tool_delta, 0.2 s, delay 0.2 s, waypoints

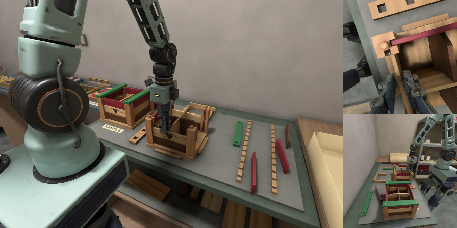R -29 372 577, -1 100 -1, 45 1 89, 17. Base. Camera 496, 0 48 88, 100 1 0

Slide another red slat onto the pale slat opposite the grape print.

R513538434499499500500 B500501500
